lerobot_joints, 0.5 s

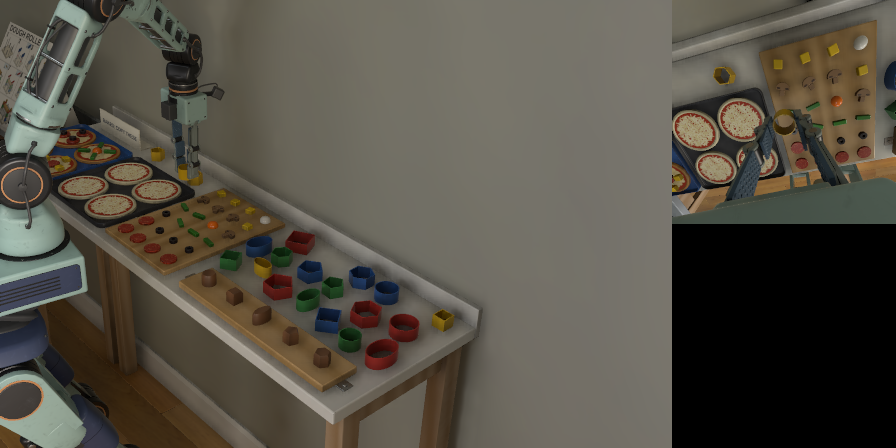R joints 12 23 41 111 -18 52 27, 440 163 116, 0 1 -100, 18 -98 -1, 35. Torso joints 366. Base. Camera -334 -1490 968, 52 71 -48, 82 -57 5
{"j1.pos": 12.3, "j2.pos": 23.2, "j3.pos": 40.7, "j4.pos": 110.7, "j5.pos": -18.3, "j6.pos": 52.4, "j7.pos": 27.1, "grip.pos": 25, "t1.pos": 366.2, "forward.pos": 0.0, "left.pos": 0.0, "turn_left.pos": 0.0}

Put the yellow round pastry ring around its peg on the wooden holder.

{"j1.pos": 28.3, "j2.pos": 13.2, "j3.pos": 40.1, "j4.pos": 122.6, "j5.pos": -11.1, "j6.pos": 47.9, "j7.pos": 8.3, "grip.pos": 21, "t1.pos": 366.2, "forward.pos": 0.0, "left.pos": 0.0, "turn_left.pos": 0.0}
